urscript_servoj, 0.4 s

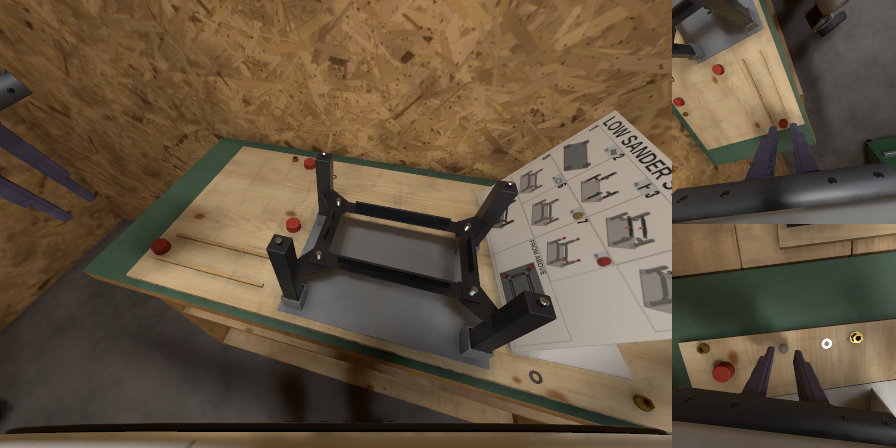R joints 103 68 -125 47 -70 77 95, 437 -662 59, 0 0 -100, -87 50 0, 33. L joints 134 75 -102 124 -75 104 -69, 367 339 285, 23 7 -97, -86 47 -17, 22. Torso joints 354. Base. Head 0 50. Camera 147 0 503, 64 0 -77, 0 -100 0
servoj([1.7975, 1.1933, -2.1869, 0.8280, -1.2241, 1.3362, 1.6610]) # right
rq_move(189) # right
servoj([2.3440, 1.3054, -1.7736, 2.1678, -1.3171, 1.8067, -1.1979]) # left
rq_move(211) # left
set_torso([0.354])
set_base([0.000, 0.000, 0.0000])
set_head([0.0011, 0.8735])

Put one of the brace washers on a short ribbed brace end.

servoj([1.7578, 1.1854, -2.1855, 0.8299, -1.2154, 1.2970, 1.6677]) # right
set_base([0.000, 0.000, -0.0001])
